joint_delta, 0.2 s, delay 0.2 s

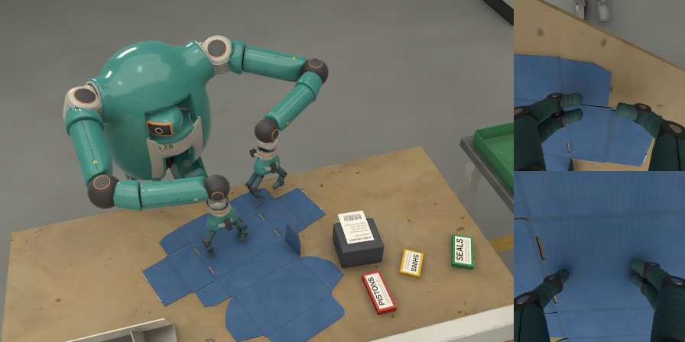R joints 86 35 -69 82 79 -88 -26, 511 -52 869, 2 1 -100, -1 100 1, 88, tips 0 -53 146, 12 52 146, -12 52 147. L joints 74 64 -66 120 77 -79 -17, 414 166 873, 9 -9 -99, -1 100 -9, 42, tips 0 30 130, 12 -29 131, -12 -29 131. Torso joints 467. Base. Camera 1487 -505 2180, -62 37 -69, 55 83 -5

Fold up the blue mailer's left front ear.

R496492490493489506502501t500503500i500507501m500501500 L489492492500483509506501t500501500i500500500m500500500 T499 B500500500
